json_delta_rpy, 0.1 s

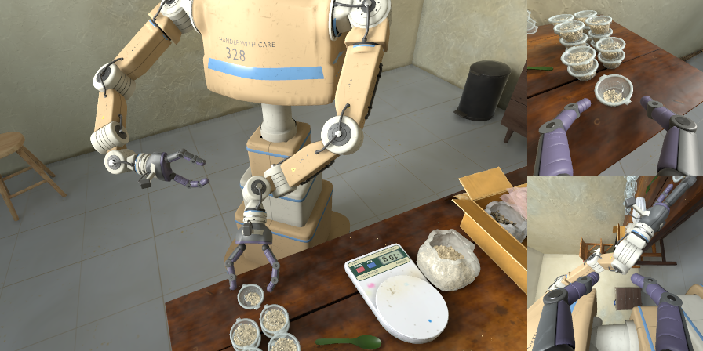R 380 -54 918, -21 98 -8, 2 -7 -100, 46, tips 0 -31 146, 0 31 147. L 543 150 744, 80 26 -54, 31 -95 0, 74, tips 0 46 146, 0 -45 146. Camera 897 426 1458, -66 -38 -65, -42 90 -10

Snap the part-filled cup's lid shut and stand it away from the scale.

{"left": {"position": {"x": -9.6, "y": -3.3, "z": 10.1}, "grip": 0.59}}
